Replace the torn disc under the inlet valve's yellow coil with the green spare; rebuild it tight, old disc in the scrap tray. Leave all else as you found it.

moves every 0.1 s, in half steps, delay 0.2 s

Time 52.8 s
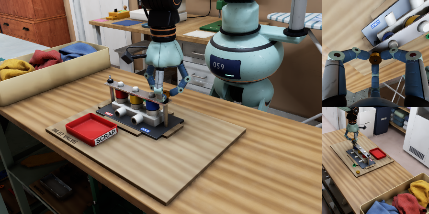C528 R501581415500600500524500597024t500479632i518510633m484509632e536477483

R500498500500420500500t500503498i493496496m506497496
R500498500500390500500
R500498500500382500500t500504498i492495495m508497495
R500498500500380500500t500505497i491494494m509496494
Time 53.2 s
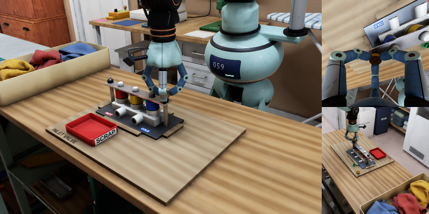C528 R501581415500600500486500599021t500481631i516510632m484508632e536477483

R500498500500380500500t500506497i490494494m510496494
R501498499500380500500
R501498499500380500500
R500498500500380500500
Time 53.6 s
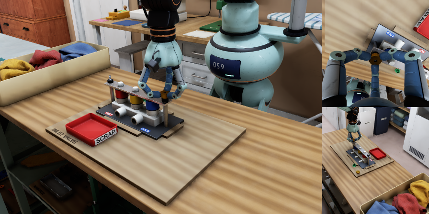C528 R501581415500600500414500551021t500481631i516510632m484508632e536477483

R500498500500380500500
R501498499500380500500
R501498499501380499500
R500498500501382499500
